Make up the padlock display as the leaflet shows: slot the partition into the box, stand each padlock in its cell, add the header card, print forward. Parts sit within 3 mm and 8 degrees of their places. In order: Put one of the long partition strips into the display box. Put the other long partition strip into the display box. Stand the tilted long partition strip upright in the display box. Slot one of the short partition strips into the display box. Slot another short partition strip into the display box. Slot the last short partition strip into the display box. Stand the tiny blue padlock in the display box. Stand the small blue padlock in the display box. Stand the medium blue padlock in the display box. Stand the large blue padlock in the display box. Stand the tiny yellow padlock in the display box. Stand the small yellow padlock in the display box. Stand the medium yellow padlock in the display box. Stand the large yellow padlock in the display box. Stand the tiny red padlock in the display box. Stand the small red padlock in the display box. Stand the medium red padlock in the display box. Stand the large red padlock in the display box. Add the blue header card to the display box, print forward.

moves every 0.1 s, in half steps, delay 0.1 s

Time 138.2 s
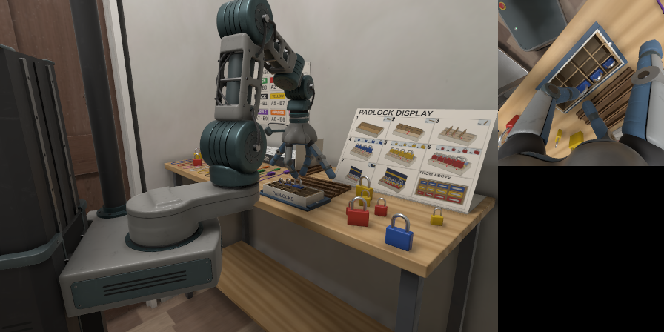C514 R539561467501600501578499563015t500482657i621500641m500517657r378500640e500463415

R544488407
R545492403498500500500
R545492403
R545492403
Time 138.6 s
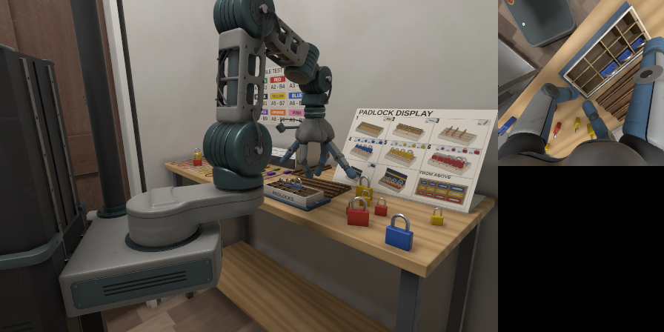C514 R548558449501600501578499563015t500482657i624500638m500517657r376500638e499462404

R545492403
R547492403
R548492405
R545494403
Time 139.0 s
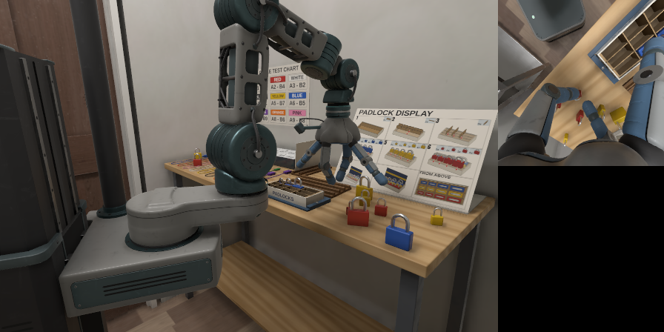C514 R558556428501600500578499563015t500482657i624500638m500517657r376500638e500462394

R545494403
R546492405
R546492405498500500500
R546492405
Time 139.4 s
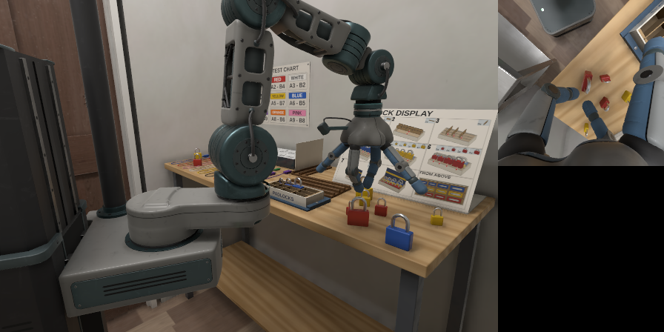C514 R567555410501600500578499563015t500482657i624500638m500517657r376500638e504462387

R544494409500500500500
R541498419500500500500
R528508442
R516518467
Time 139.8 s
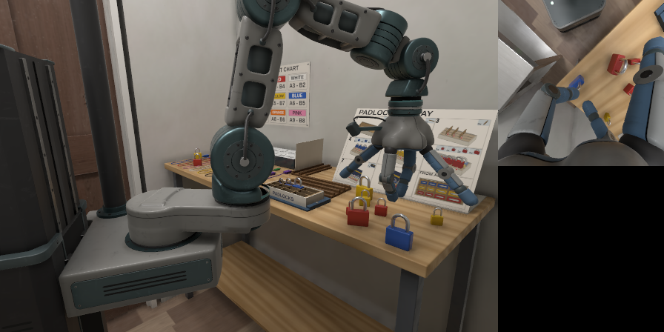C514 R577553388500600500578500563015t500482657i624500638m500517657r376500638e510463380

R505514488
hold
R500500500
hold
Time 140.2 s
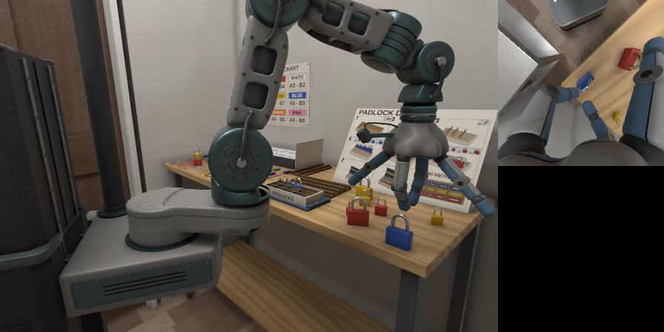C514 R579556384500600500578500563015t500482657i624500638m500517657r376500638e512464379

R500502502
R495514512500496500500
R489528521500492500500
R491534515
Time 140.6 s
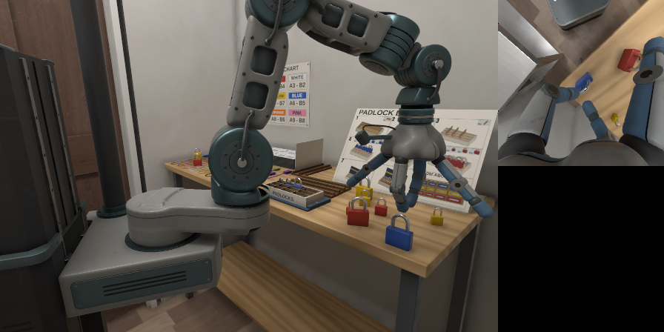C514 R578558385500600500576500564015t500483657i624500638m500517657r376500638e512464379

R496530506
R500520500500498500500
R500512500
hold
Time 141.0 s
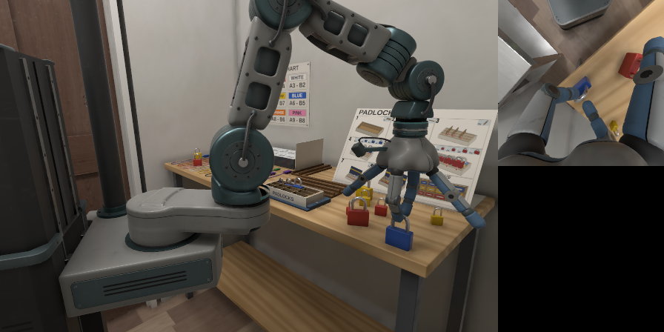C514 R578563387500600500575500566015t500483657i624500638m500517657r376500638e514465380

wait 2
Rt500502499m500497499
Rt500509495i496500503m500487493r502500502
Rt500502499i501500500m500497499r501500500
Rt500508496i497500503m500487493r502500502
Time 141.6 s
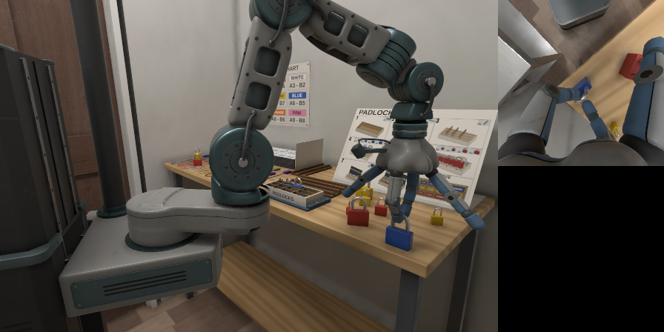C514 R578564387500600500575500566013t500484657i624500638m500515657r376500638e514465380

Rt500514492i494500505m500479486r505500504
Rt500519488m500473480r507500506
Rt500517489i493500505m500475482r507500506
Ri493500505r507500505
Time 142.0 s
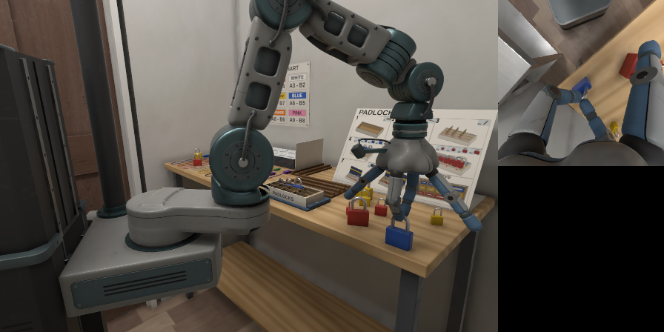C514 R578564387500600500575500566001t500489654i618500643m500509654r381500642e514465380

Ri493500505r507500505
Ri493500505r507500505
Ri493500505r507500505
R500488502i493500504r507500505
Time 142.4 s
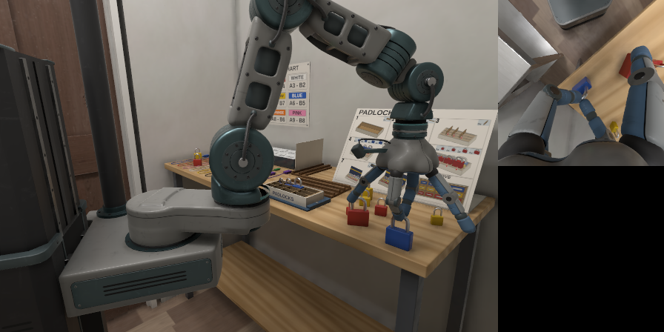C514 R578564387500600500575500566001t500489654i610500649m500509654r389500649e514465380

R498466502i493500504r504500502
R487444513500502500500i496500502r500500499
R470430528t500516490i495500502r497500498e452490499
R453436547
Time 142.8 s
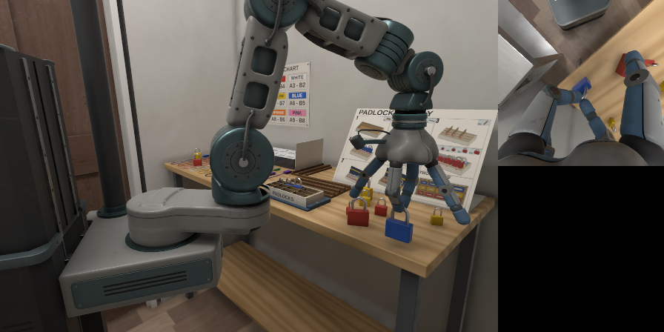C514 R577557388500600500575500566001t500489654i602500654m500509654r394500652e510464380

R438456560500502502500t500512493i496500502m500481486
R431474573500502502500r498500499
R442486564t500495505i525500483m500507506r484500487
R470494532m500506506
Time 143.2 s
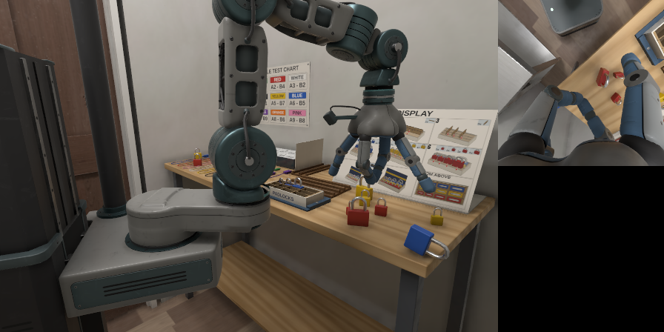C514 R565547400501600500576500565000t500492653i598500656m500504651r392500651e497462382

Rt500498504m500504505
Rt500502501m500500502
R500500500500500500500t500504501m500496501
R504502496t500491500m500510500
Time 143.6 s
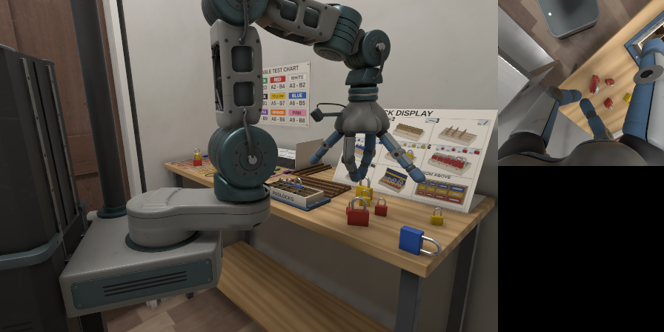C514 R561546404500600500576500565002t500489658i623500639m500510657r377500639e495462383

R517510481t500489500m500512500
R533520460500502500500
R550530440500504500500
R563536428500504500500
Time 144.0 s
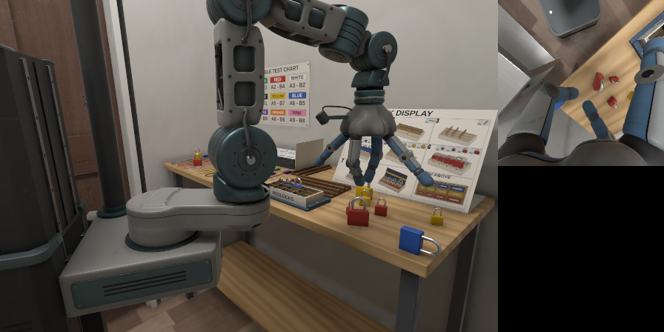C514 R563548401500600499576500565017t500482658i624500638m500517657r376500638e498462382

R569540421500504500500
R567542421
R563540426500504498500
R556538436500504498500
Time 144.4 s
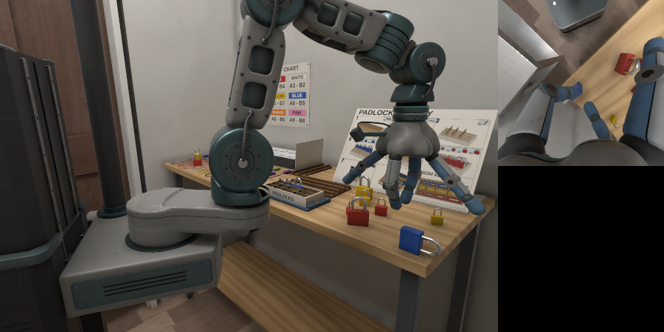C514 R578557384499600500578501563022t500479658i624500638m500520657r376500638e512464379

R537536457
R519530479500502498500
R505516492
R502506498
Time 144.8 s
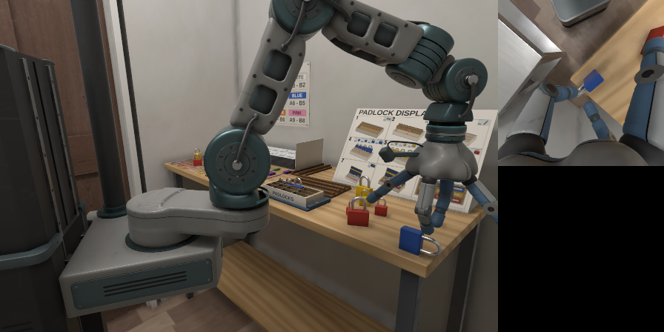C514 R586564374499600500579500561022t500479658i624500638m500520657r376500638e522468375

hold
hold
hold
R500518500
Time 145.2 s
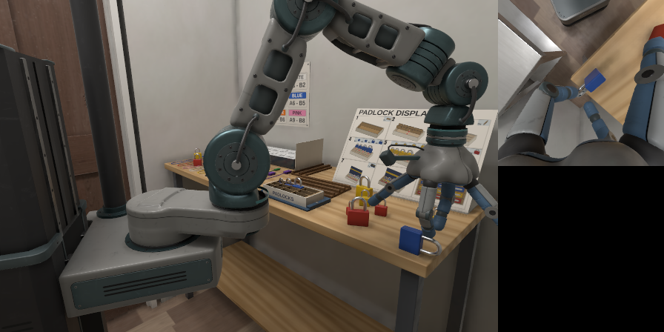C514 R587565374500600500579500561022t500479658i624500638m500520657r376500638e522468375

R502536500
R502540500
R500532500
R500524500
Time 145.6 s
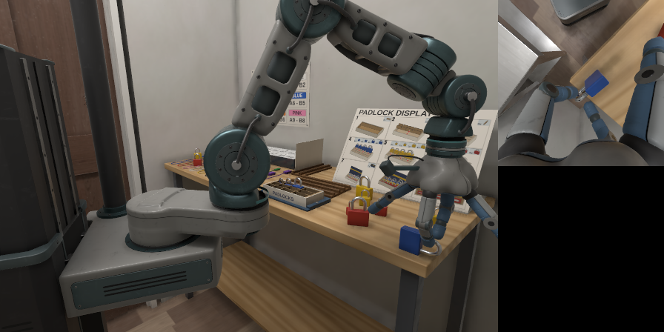C514 R587571374500600500579500561022t500479658i624500638m500520657r376500638e525469375

R500518500
R500510500
R498506500
hold
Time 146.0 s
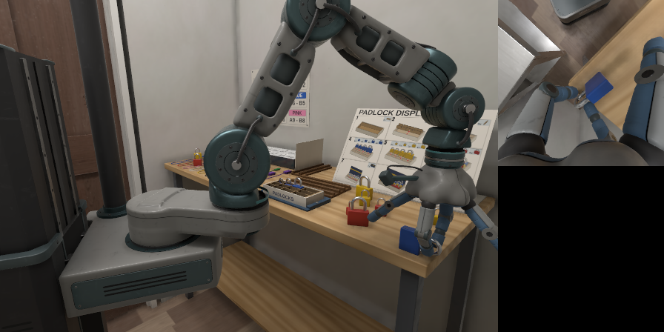C514 R587575374500600500579500561022t500479658i624500638m500520657r376500638e527470375

R500502500
hold
hold
Rt500505500m500495500
hold
